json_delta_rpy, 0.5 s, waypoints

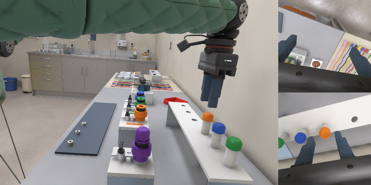R 947 -387 213, 0 1 -100, 13 99 1, 42. L 557 416 365, 0 0 -100, 0 100 0, 110. Base. Camera 701 -782 335, 15 95 -26, 99 -13 7

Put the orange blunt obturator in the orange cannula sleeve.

{"right": {"position": {"x": 7.1, "y": -1.9, "z": -43.7}, "rotation": {"roll": -0.6, "pitch": 0.0, "yaw": 0.5}}, "left": {"position": {"x": 0.4, "y": 0.1, "z": -0.3}, "rotation": {"roll": 0.0, "pitch": 0.1, "yaw": 0.0}}, "base": {"forward": 0.1, "left": 0.0, "turn_left": 0.0}}
